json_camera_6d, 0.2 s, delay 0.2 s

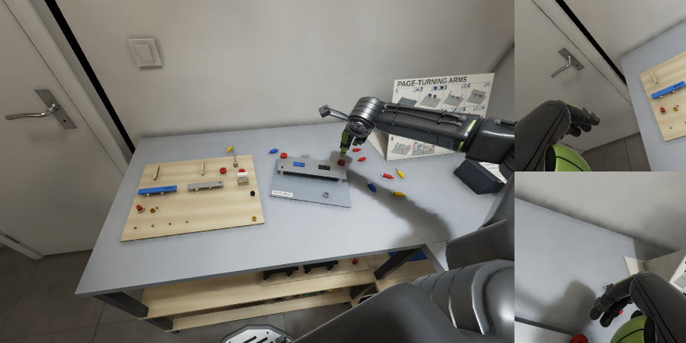R 301 -76 718, 0 70 71, 45 -64 63, 27, tips 15 26 124, 24 68 126, 6 68 126, -10 40 66, -21 39 60. L -390 35 239, 0 70 72, 39 66 -64, 96, tips 15 12 123, 21 -106 124, 4 -106 125, -13 -107 122, -28 -104 102. Base. Head -23 46. Camera 571, 0 -70 -72
{"right": {"position": [0.301, -0.076, 0.718], "rotation": [-0.895, -0.317, 0.314, 0.446, -0.639, 0.626], "gripper": 0.027, "thumb": [0.015, 0.026, 0.124], "index": [0.024, 0.068, 0.126], "middle": [0.006, 0.068, 0.126], "ring": [-0.010, 0.040, 0.066], "little": [-0.021, 0.039, 0.060]}, "left": {"position": [-0.390, 0.035, 0.239], "rotation": [0.920, -0.281, 0.273, 0.392, 0.658, -0.643], "gripper": 0.096, "thumb": [0.015, 0.012, 0.123], "index": [0.021, -0.106, 0.124], "middle": [0.004, -0.106, 0.125], "ring": [-0.013, -0.107, 0.122], "little": [-0.028, -0.104, 0.102]}, "base": [0.000, 0.000, 0.000], "head": [-0.400, 0.798]}

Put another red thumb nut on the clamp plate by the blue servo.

{"right": {"position": [0.264, -0.089, 0.704], "rotation": [-0.937, -0.247, 0.245, 0.348, -0.668, 0.657], "gripper": 0.029, "thumb": [0.015, 0.025, 0.124], "index": [0.024, 0.069, 0.126], "middle": [0.006, 0.069, 0.126], "ring": [-0.010, 0.041, 0.065], "little": [-0.021, 0.039, 0.060]}, "left": {"position": [-0.390, 0.035, 0.239], "rotation": [0.920, -0.282, 0.272, 0.392, 0.658, -0.643], "gripper": 0.096, "thumb": [0.015, 0.012, 0.123], "index": [0.021, -0.106, 0.124], "middle": [0.004, -0.106, 0.125], "ring": [-0.013, -0.107, 0.122], "little": [-0.028, -0.104, 0.102]}, "base": [0.000, 0.000, 0.000], "head": [-0.400, 0.798]}
